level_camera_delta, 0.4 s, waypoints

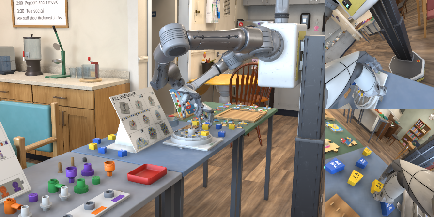R 257 559 2315, 0 100 0, 95 1 -30, 18, tips 14 25 134, 16 71 135, 7 48 74, -11 44 65. L 136 399 1861, 0 100 0, -93 0 -37, 53, tips 13 -16 134, 25 -86 136, 7 -86 136, -11 -86 131. Base. Camera 600, 0 20 98, 100 0 0

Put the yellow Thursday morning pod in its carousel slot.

R480440480500459499486t501511498i502489497m500500495r500501496 L500500500500500500501t500500500i500500500m500500500r500500500 B500500500
